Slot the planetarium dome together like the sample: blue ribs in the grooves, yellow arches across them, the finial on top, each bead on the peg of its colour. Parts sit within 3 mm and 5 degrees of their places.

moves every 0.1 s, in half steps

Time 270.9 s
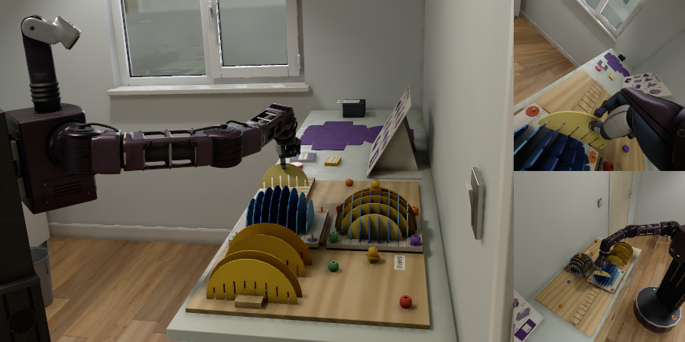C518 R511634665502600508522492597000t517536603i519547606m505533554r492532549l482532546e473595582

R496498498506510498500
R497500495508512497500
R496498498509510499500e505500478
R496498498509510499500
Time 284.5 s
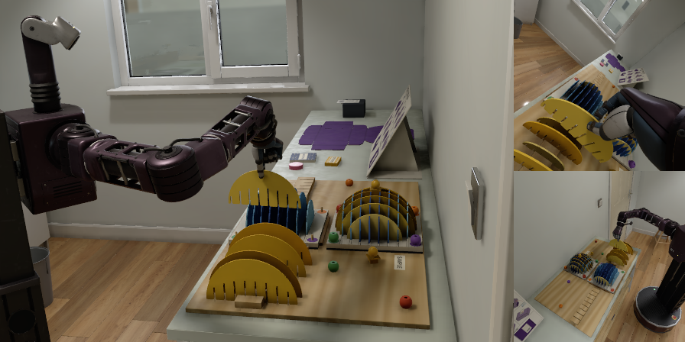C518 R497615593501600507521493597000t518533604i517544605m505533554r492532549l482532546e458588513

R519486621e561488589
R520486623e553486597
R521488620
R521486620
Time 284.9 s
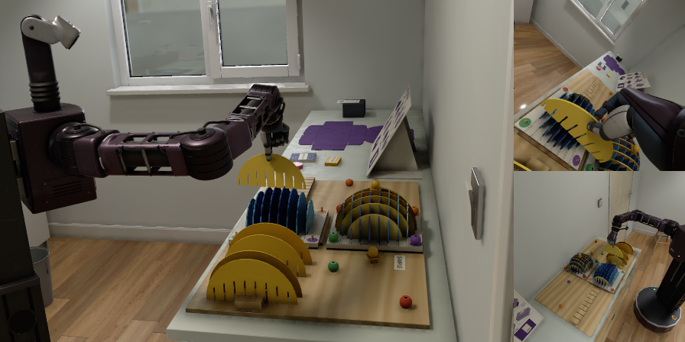C518 R502612619501600507521492597000t518533604i517544605m505533554r492532549l482532546e471585534

R521486620
R521488620
R520492618
R520508611501502497500
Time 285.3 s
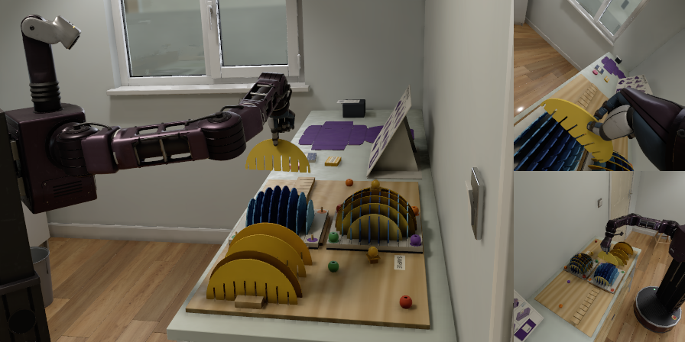C518 R507609644501600507521493597000t518533604i517544605m505533554r492532549l482532546e476582560

R518530601
R510552567
R505564530e498526525
R503554505
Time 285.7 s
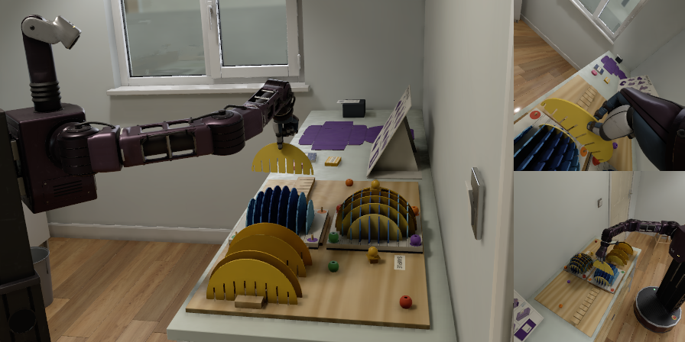C518 R510619659501600507522493597000t518533604i517544605m505533554r492532549l482532546e475586575

R500534500
R497516499
hold
hold
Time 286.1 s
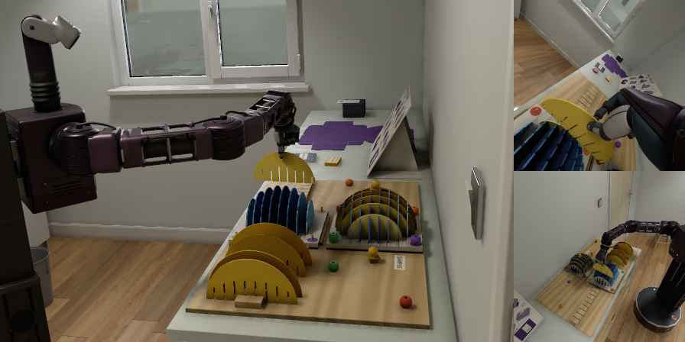C518 R510624659502600508522492597000t518533604i517544605m505533554r492532549l482532546e475588575

hold
hold
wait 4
R496498501
R494498499
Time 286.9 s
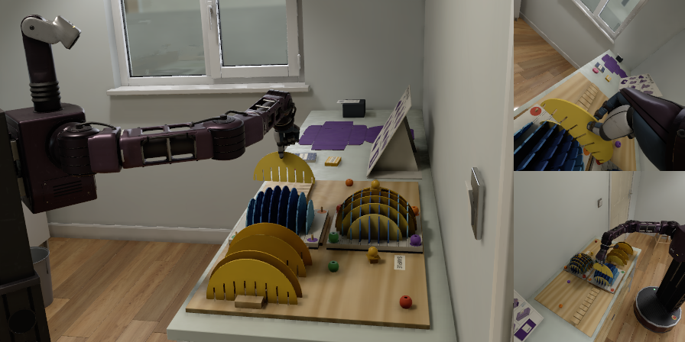C518 R510623659502600508522492597000t518533604i517544605m505533554r492532549l482532546e475588575

hold
hold
hold
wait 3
R497502502498496501500
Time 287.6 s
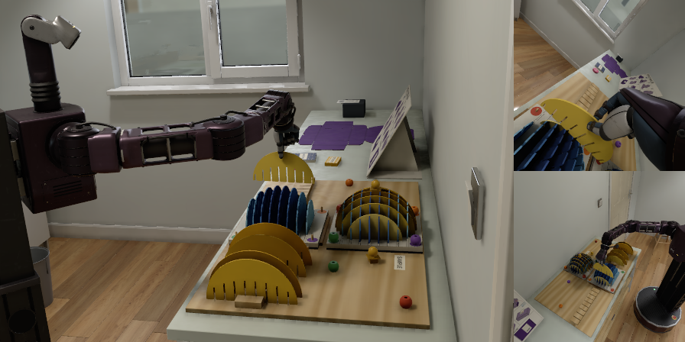C518 R510623659502600508522492597000t518533604i517544605m505533554r492532549l482532546e475588574

R497504502497492502500
R497506502496492501500
R497506502496492501500
R497506502496492501500
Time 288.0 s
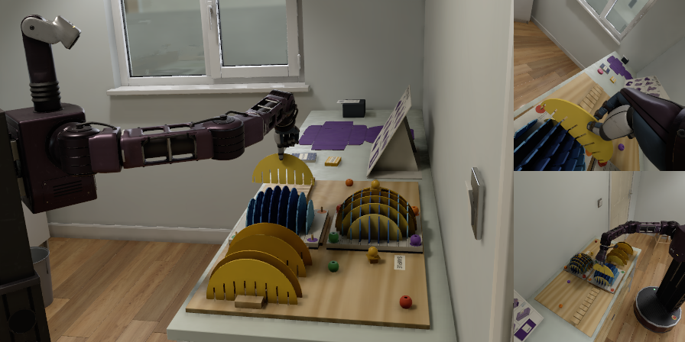C518 R510625659500600505516495599000t518533604i517544605m505533554r492532549l482532546e475589577

R497506502497492499500
R496510501
R497512499499498498500
R498512501
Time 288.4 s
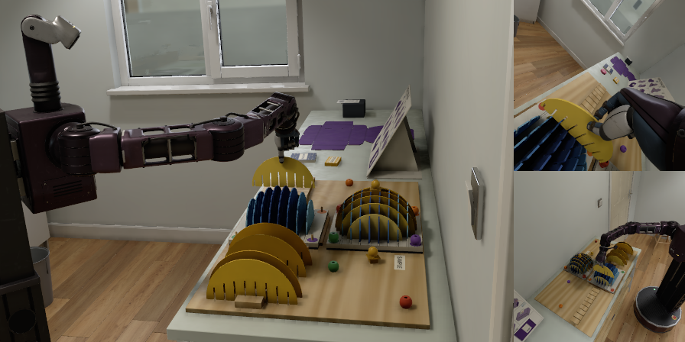C518 R510627659501600503513496599000t518533604i517544605m505533554r492532549l482532546e474590578

R497510502
R497506502
hold
hold
hold
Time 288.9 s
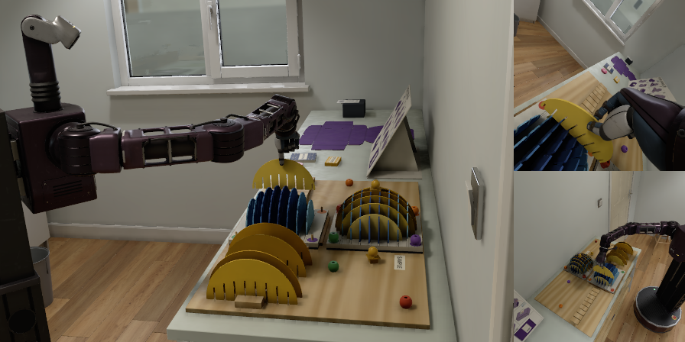C518 R510629660501600503513497599000t518533604i517544605m505533554r492532549l482532546e474591578

R496512501
R497526499
R498538501
R498544501
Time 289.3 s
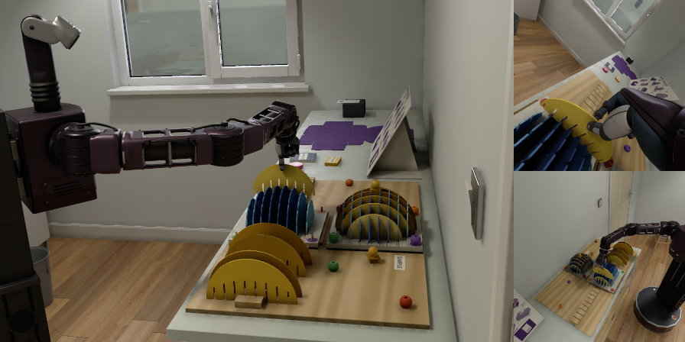C518 R510634659501600503513496599000t518533604i517544605m505533554r492532549l482532546e474594578

R496548501
R497548499
R497548499499504498500
R497544499499510498500e500516500
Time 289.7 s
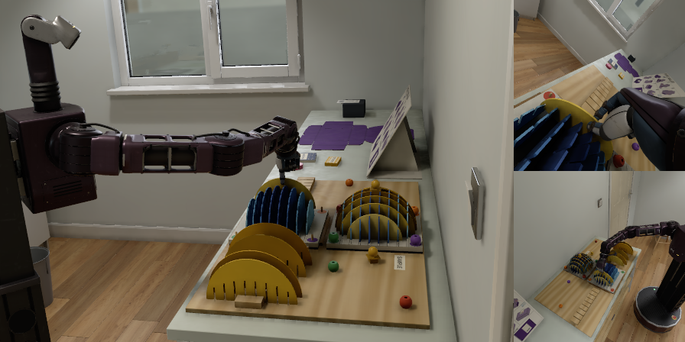C518 R510645659501600503514497599000t518533604i517544605m505533554r492532549l482532546e474599578

R496532501500508500500e500512500
R496520501e500508500
R497510499
R498502501
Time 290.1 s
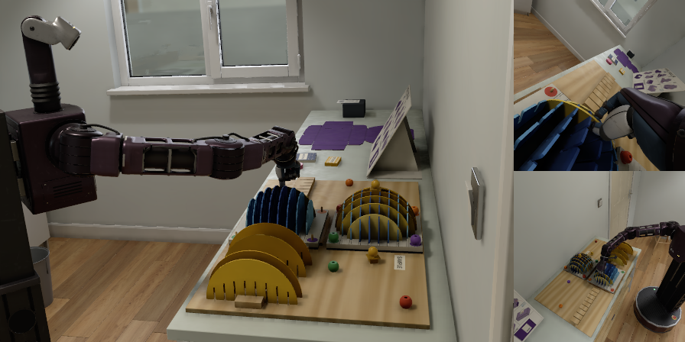C518 R510650659501600503517497598000t518533604i517544605m505533554r492532549l482532546e473601578

R498500501
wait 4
R497502499
hold
hold
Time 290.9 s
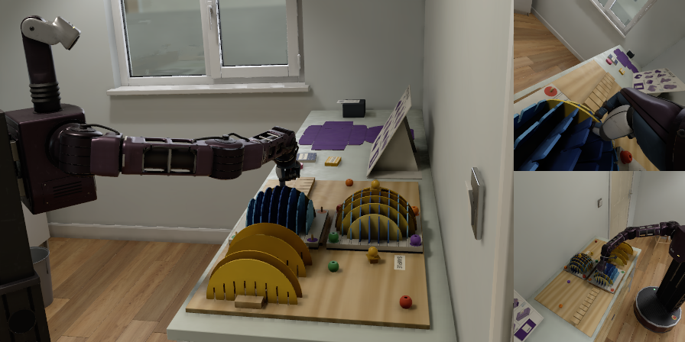C518 R510650659501600503517497598000t518533604i517544605m505533554r492532549l482532546e473601578

hold
Rt503492500i500508501
Rt505488499
Rt506485498i499508500
Rt501495500i500504500
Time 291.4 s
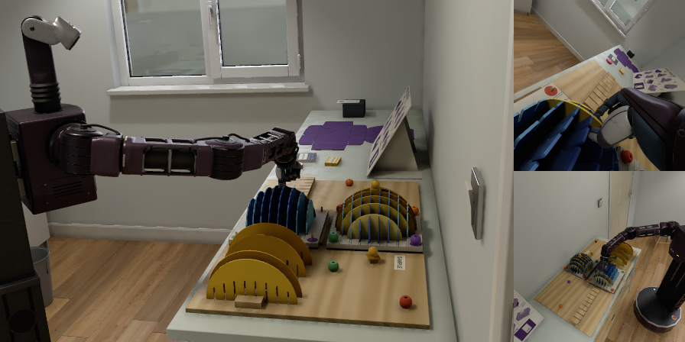C518 R510650659501600503517497598008t523521603i517552605m505533554r492532549l482532546e473601578

Rt497502501i500501500
Rt495506502i501499500
hold
hold
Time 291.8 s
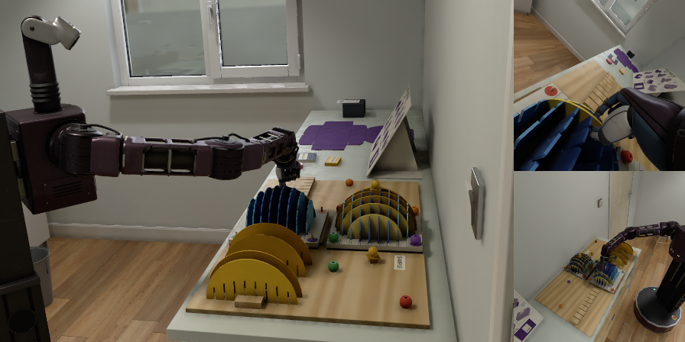C518 R510650659501600503517497598004t519526605i518551605m505533554r492532549l482532546e473601578

hold
hold
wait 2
R498480501
R497456499
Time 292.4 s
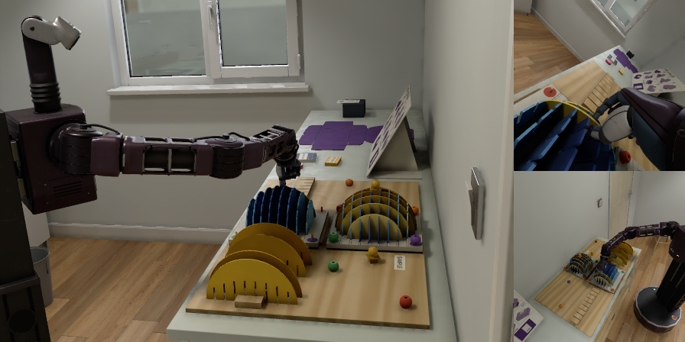C518 R510648659501600503517497598003t519527605i518551605m505533554r492532549l482532546e474601578

R494426487
R490410470
R484434432498502501500
R479474394e508484385
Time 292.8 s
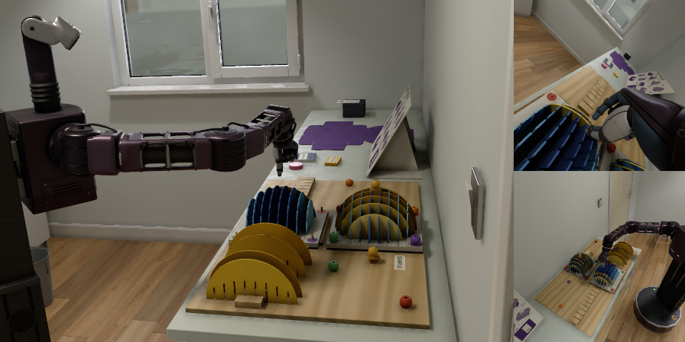C518 R508633649501600503518497598003t519527605i518551605m505533554r492532549l482532546e476593568

R476504375498502501500e499496370
R473518370498502501500e487504370
R472524373e475506373
R473524374497502502500
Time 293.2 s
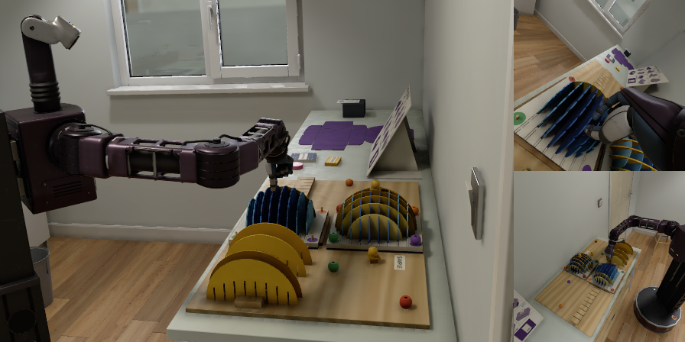C518 R503637622501600502520498598003t519527605i518551605m505533554r492532549l482532546e473593541

R474524372
R473524374
R474522372498502501500
R474522376
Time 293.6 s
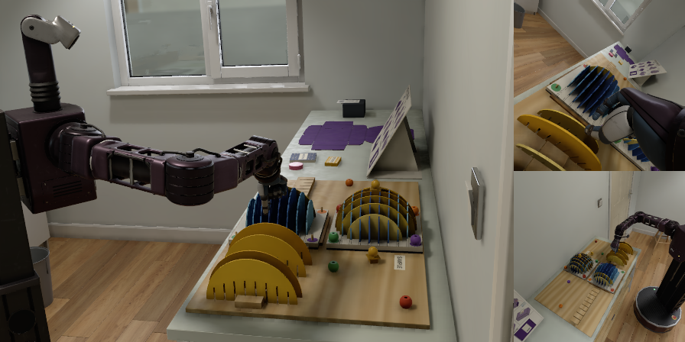C518 R497641595501600501521499598003t519527605i518551605m505533554r492532549l482532546e462593517

R477520391497502502500
R481516412
R488512441
R493508464
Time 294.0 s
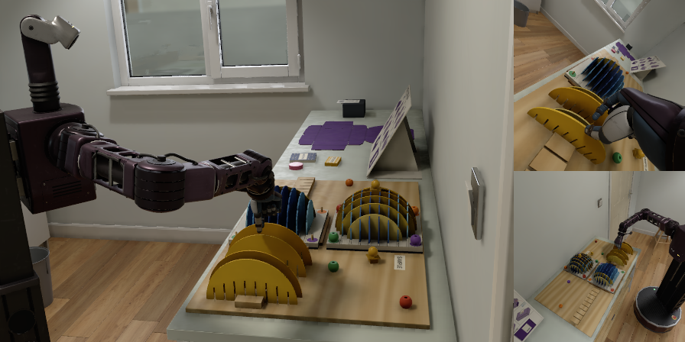C518 R494645578500600500522500598003t519527605i518551605m505533554r492532549l482532546e450591504

R496504483
hold
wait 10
R499500503
hold
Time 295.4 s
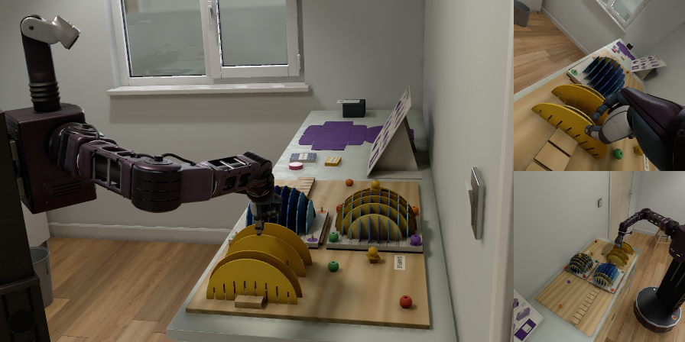C518 R494645577500600500522500598003t519527605i518551605m505533554r492532549l482532546e449590503

hold
hold
R499510506
R500524507
R502530506500502500500
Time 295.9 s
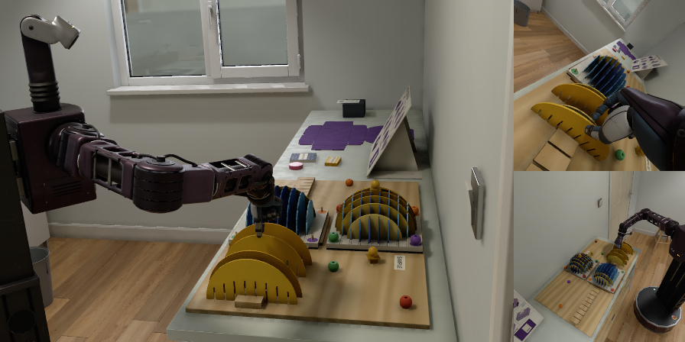C518 R494648577500600500522500598003t519527605i518551605m505533554r492532549l482532546e450591504

R499526503
R498514501
R498504501
hold
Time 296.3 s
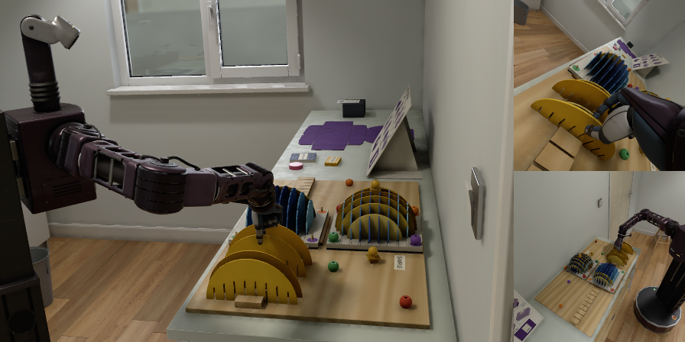C518 R494651577500600500523500597003t519527605i518551605m505533554r492532549l482532546e450592505

hold
Rt499507499i500492499
hold
Rt500506500
Rt500503500
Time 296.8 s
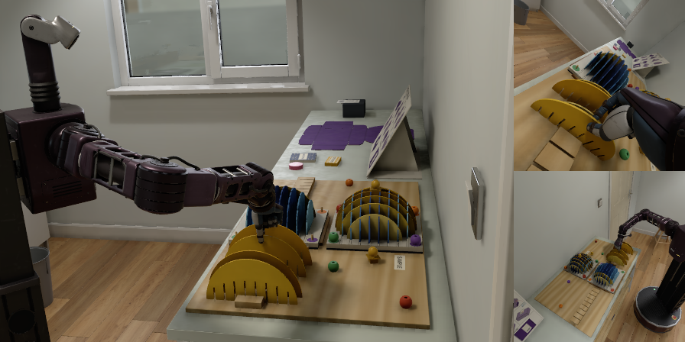C518 R494651577500600500523500597000t518532605i518545605m505533554r492532549l482532546e450592505

Rt500505500i499497499
Rt500506499i499495499
Rt500508498i498494498
Ri499492498
Rt501508496i499491497
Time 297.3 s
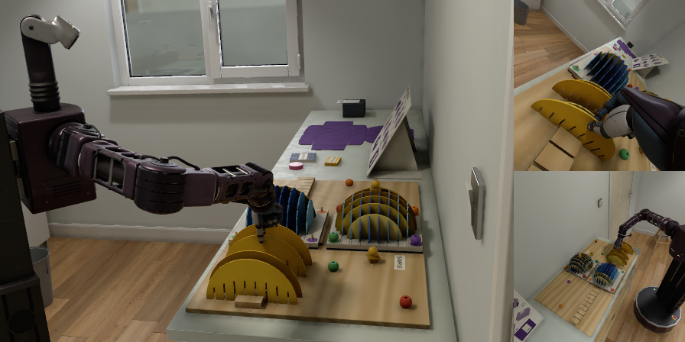C518 R494651577500600500523500597000t517533605i516545605m505533554r492532549l482532546e450592505

Rt502508495i500490496
hold
hold
R499480503
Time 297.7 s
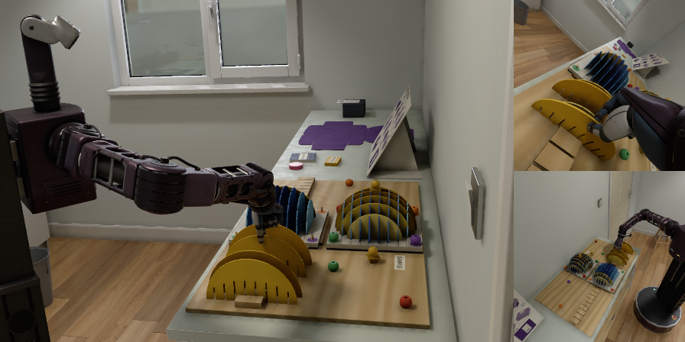C518 R494651577500600500523500597000t518532604i516543605m505533554r492532549l482532546e450592505

R498458504
R498424501504500499500
R499396506509500499500
R502392532511500498500
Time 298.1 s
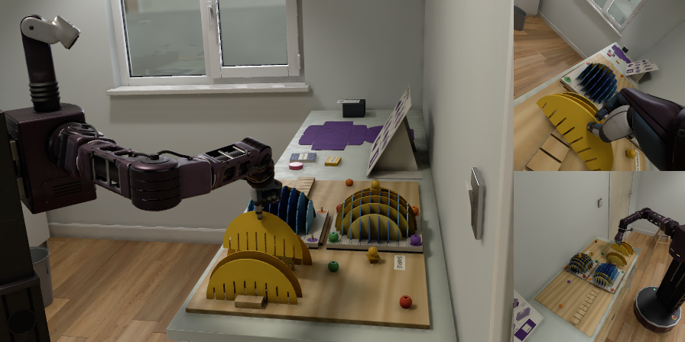C518 R494633578501600504523496597000t518532604i516543605m505533554r492532549l482532546e448589503

R509402566509500499500
R518424598
R522444615502500499500
R522456622
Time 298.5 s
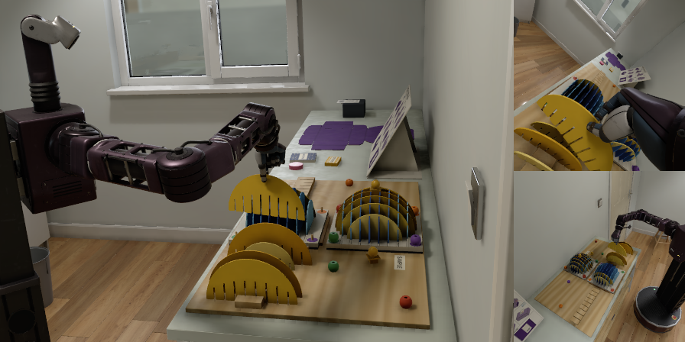C518 R499618599501600507523493597000t519532604i516543605m505533554r492532549l482532546e460590515

R521458624
R519460621
R518460622
R520460626
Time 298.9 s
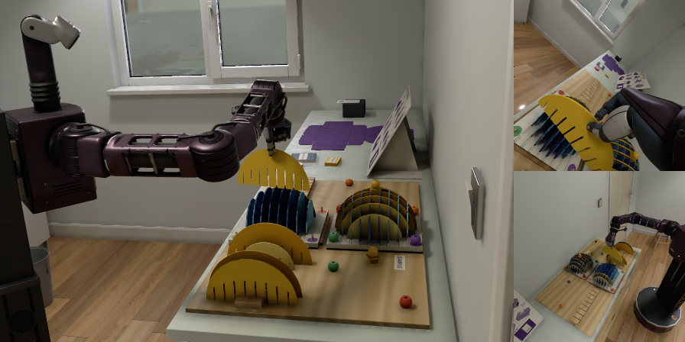C518 R504610625501600507522493597000t519532604i516543605m505533554r492532549l482532546e472588539

R521464624e522452617
R520476623e509454613
R519490614
R512530581
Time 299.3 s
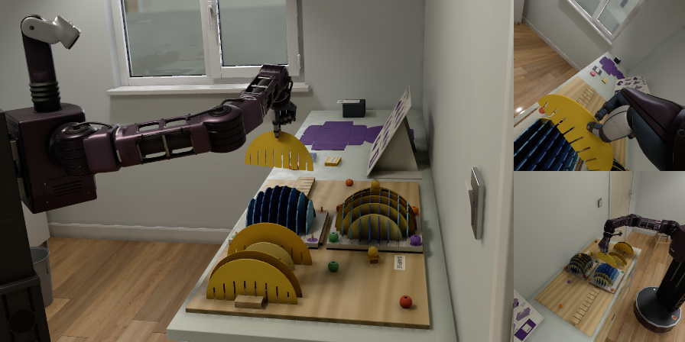C518 R508606650501600507522493597000t519532604i516543605m505533554r492532549l482532546e476581564

R506562542
R503558512
R500538500
R497518499
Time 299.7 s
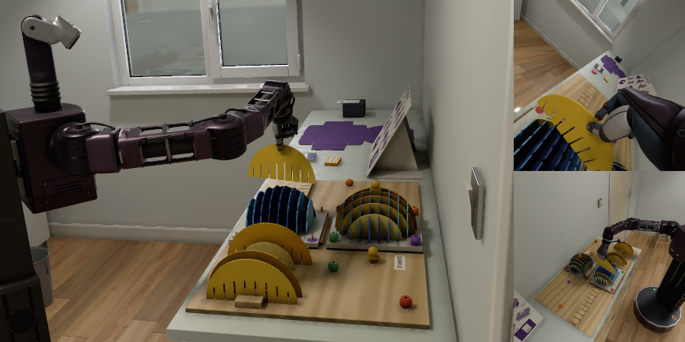C518 R509617653501600507523492597000t519532604i516543605m505533554r492532549l482532546e476586569

hold
hold
R497500499
hold
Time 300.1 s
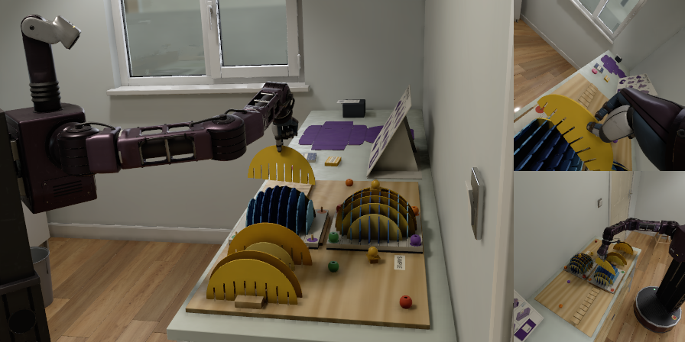C518 R509617653501600507523492597000t519532604i516543605m505533554r492532549l482532546e476587569

hold
hold
hold
hold
R496498501
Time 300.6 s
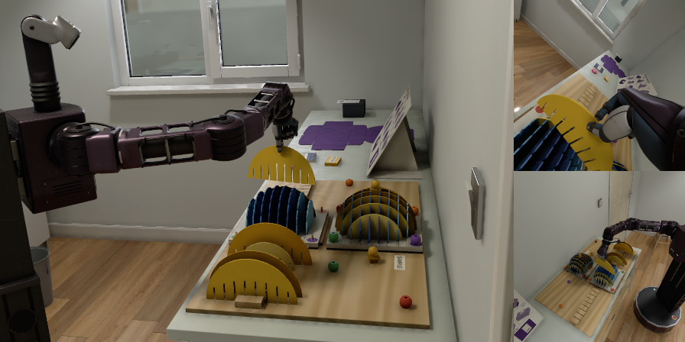C518 R509617653501600508523492597000t519532604i516543605m505533554r492532549l482532546e476587568

hold
hold
hold
hold
hold
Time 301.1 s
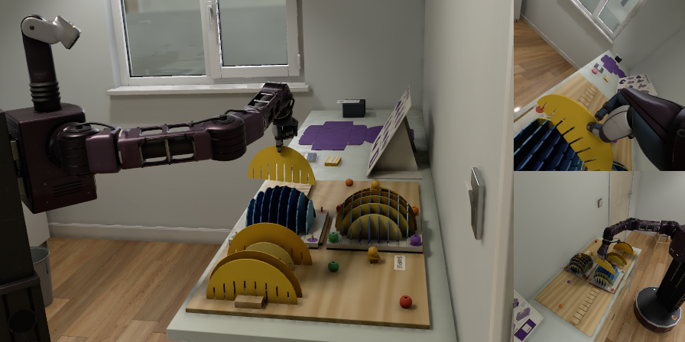C518 R509617653502600508523492597000t519532604i516543605m505533554r492532549l482532546e476587568

R496498501502494499500
R496498501502490499500
R498498501502490499500
R497498502503490498500
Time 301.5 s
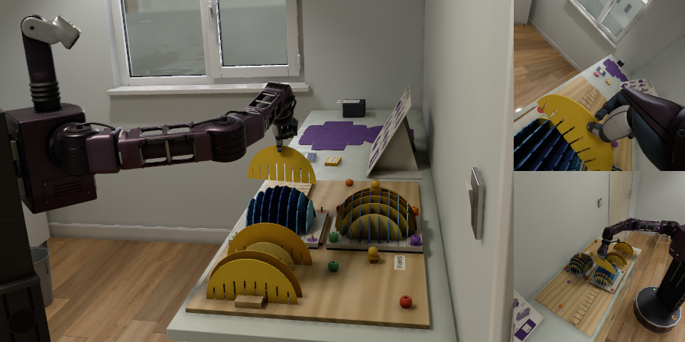C518 R509617653502600509516491598000t519532604i516543605m505533554r492532549l482532546e476587569

R496498501503490498500
R496498501503490498500
R497498502503490501500
R497498502502490499500
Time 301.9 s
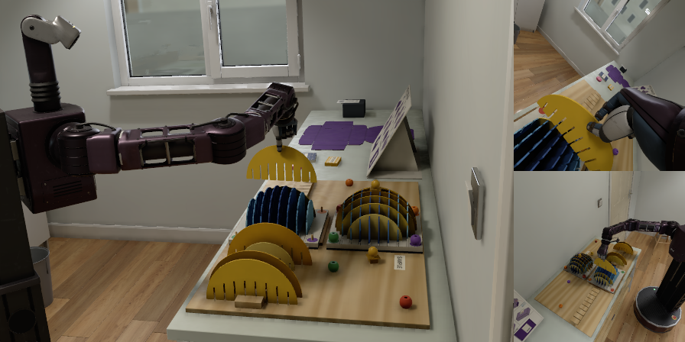C518 R509617654502599512509488599000t519532604i516543605m505533554r492532549l482532546e476589569

R496500501502490499500
R497498499503488498500
R498498501503488498500
R497498502502490499500
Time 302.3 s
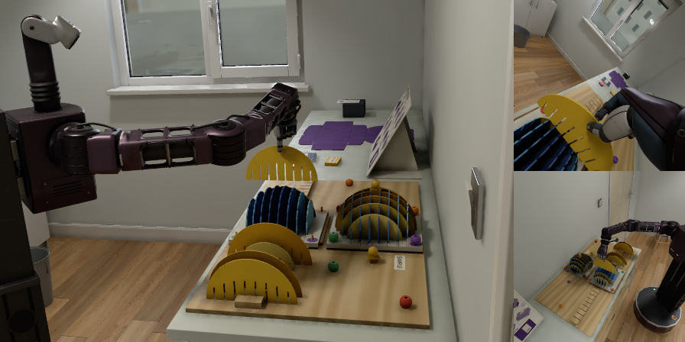C518 R509617654502599514500486599000t519532604i516543605m505533554r492532549l482532546e476590570

hold
hold
hold
hold
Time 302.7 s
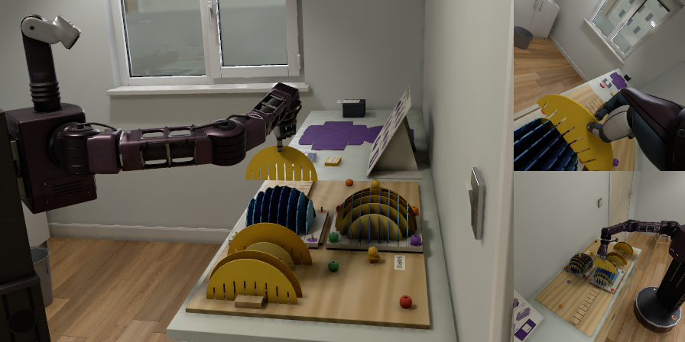C518 R509617654502599514499486599000t519532604i516543605m505533554r492532549l482532546e476590570

hold
hold
hold
R497508499
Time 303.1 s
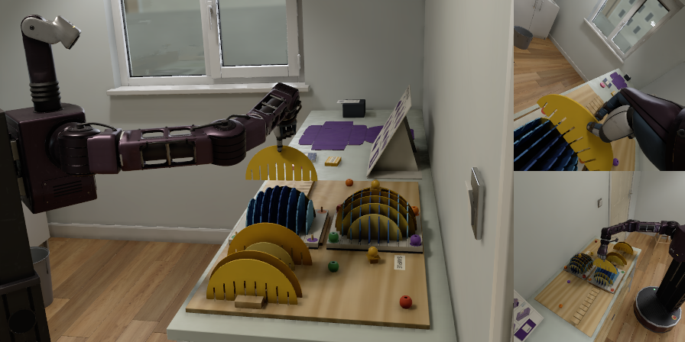C518 R509617654502599514499486599000t519532604i516543605m505533554r492532549l482532546e476590570

R497518499
R497520499
R497514499
R498512501
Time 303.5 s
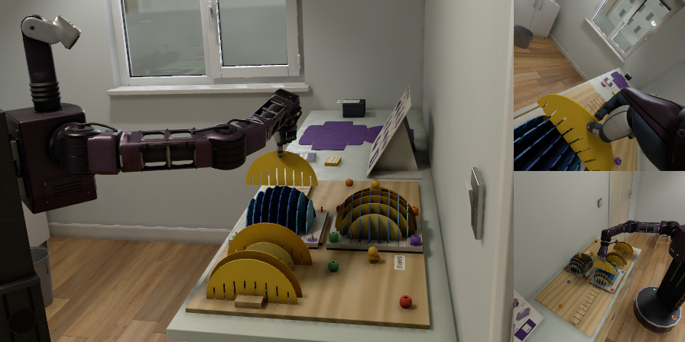C518 R509621654502599514499486599000t519532604i516543605m505533554r492532549l482532546e476592570

R497512502
hold
hold
R497498499
hold
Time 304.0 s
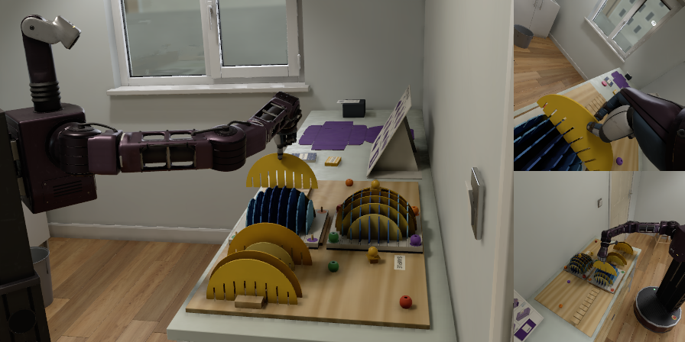C518 R509623654502599514499486599000t519532604i516543605m505533554r492532549l482532546e476593570

R497500499
R497514499
R497528502e498506494
R497542502e498512494
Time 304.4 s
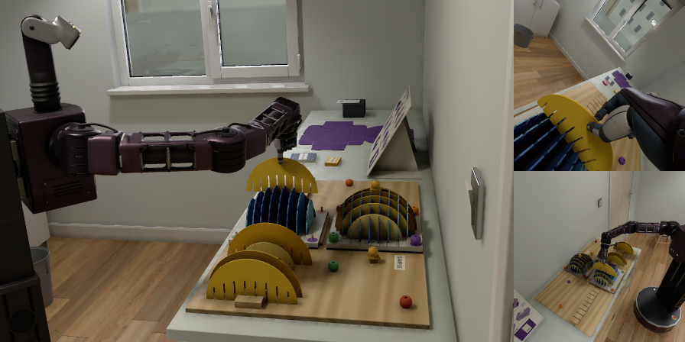C518 R509627654502599514499486599000t519532604i516543605m505533554r492532549l482532546e476594569

R497548499e498526497
R497554499e497532499
R498554501499502498500
R497548499499512498500
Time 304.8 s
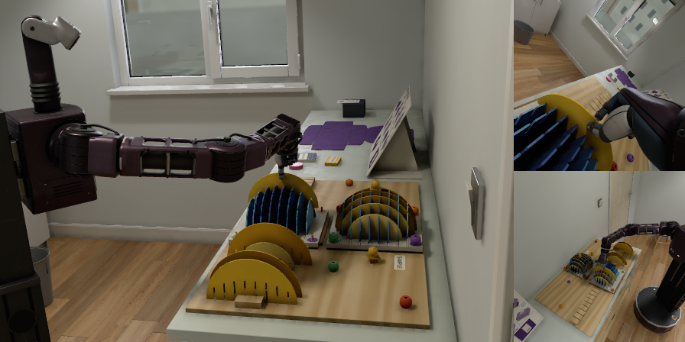C518 R509639654502599513500487599000t519532604i516543605m505533554r492532549l482532546e475599569

R497538499500522500500
R497528499500528500500
R496522501502528499500
R496520501502518499500
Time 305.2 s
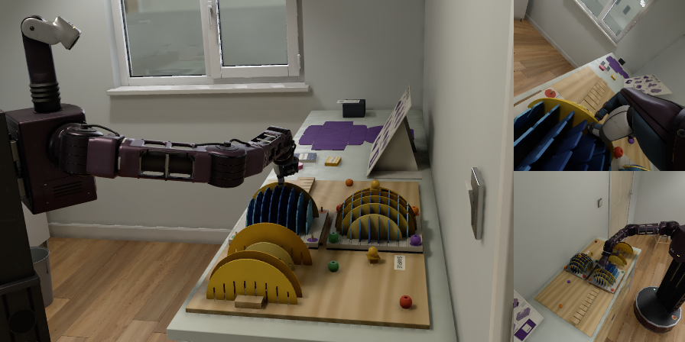C518 R509645654505599513519486597000t518532604i516543605m505533554r492532549l482532546e475602566

R496518501500510500500
hold
hold
R497498499
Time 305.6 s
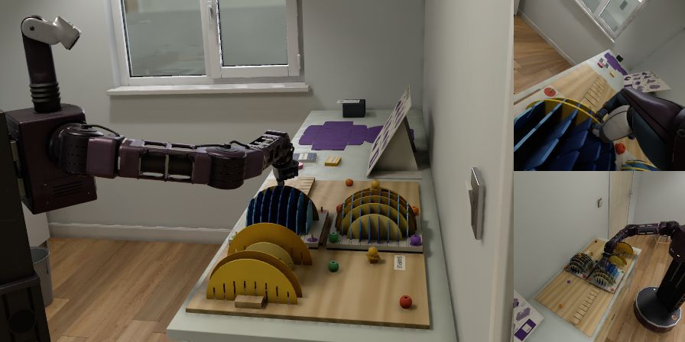C518 R509647654505599513522486597000t518532604i516543605m505533554r492532549l482532546e475603565

hold
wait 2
Rt503496500i499508501
Rt505494500
Rt507492499i499508500
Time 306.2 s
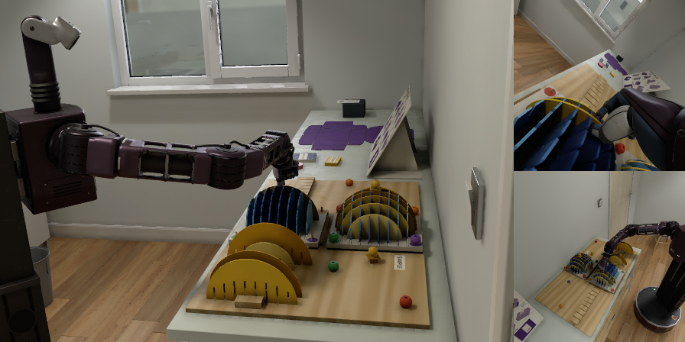C518 R509647653505599513522486597000t520530603i516548605m505533554r492532549l482532546e475603565

Rt502496500i500505500
Rt498500501i501501500
Rt496502501i501499500
Rt496502501i501498500
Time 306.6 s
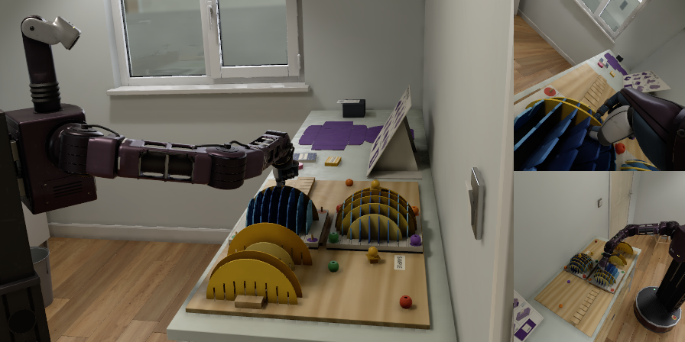C518 R509647653505599513522486597003t521527604i516552605m505533554r492532549l482532546e475603565

Ri501499500
Rt498500500
Rt499499500
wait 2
R498484501
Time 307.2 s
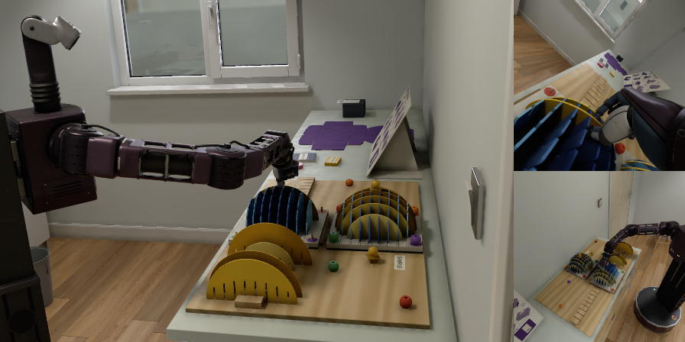C518 R509647653505599513522487597003t518527604i517551605m505533554r492532549l482532546e475603565

R497464499
R495434492
R492416477e507456474
R487438439496500501500e503464443
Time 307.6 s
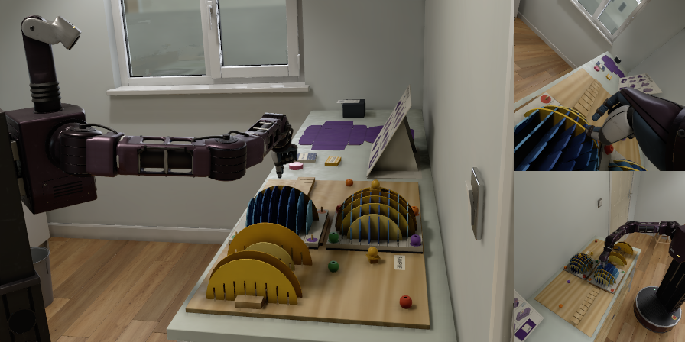C518 R508633650505599513522487597003t518527604i517551605m505533554r492532549l482532546e476597562

R481476405492500503500e496478410
R479506387493500504500
R478522385493500504500
R478528385492500503500
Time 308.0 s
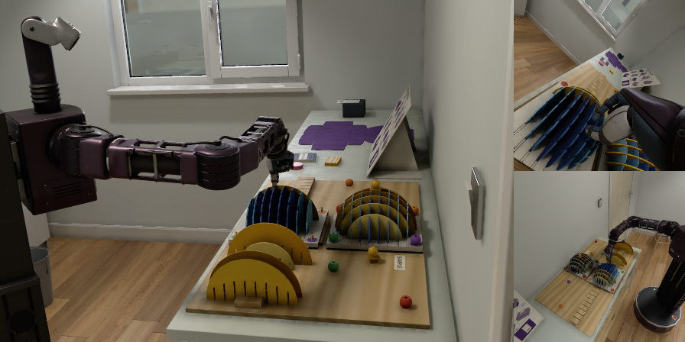C518 R504634626503600508522492597003t518527604i517551605m505533554r492532549l482532546e473594542

R476530387492498503500
R478530385492498503500
R478530390492500503500
R481526405493500504500
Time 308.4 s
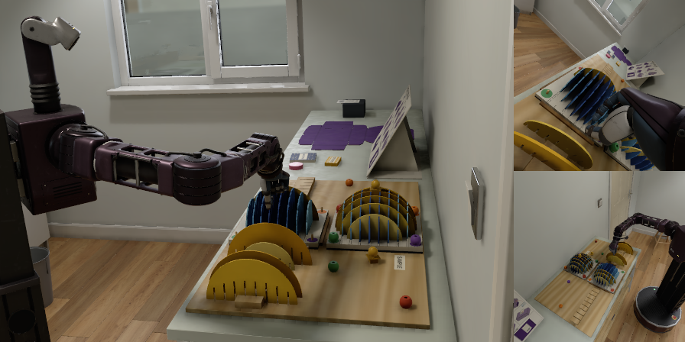C518 R499641602502600503522497597003t518527604i517551605m505533554r492532549l482532546e465595522

R485520426495500503500
R489514450
R492508469496500501500
R496504486
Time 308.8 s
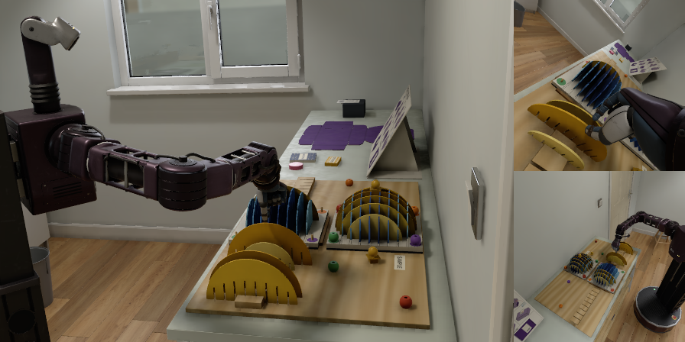C518 R497643592501600500522500598003t518527604i517551605m505533554r492532549l482532546e459594514

hold
hold
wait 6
R499500503
hold
